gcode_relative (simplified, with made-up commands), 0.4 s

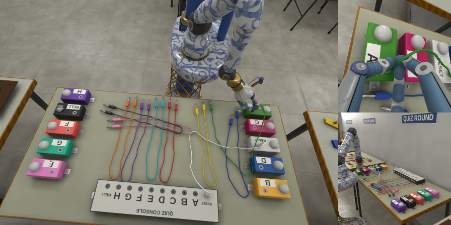R 360 306 90, 25 72 -64, 95 -32 0, 1, tips 0 -8 145, 8 3 148, 1 9 140. Base. Camera 858 -105 844, -49 -1 -87, -7 100 3

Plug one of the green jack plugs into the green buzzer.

G91 G1 X3.6 Y1.0 Z3.1 A0.0 B0.0 C0.0 S1.0
M100 (thumb) 0.0 -8.5 4.1
M100 (index) 9.6 6.1 6.5
M100 (middle) -5.5 8.2 4.4
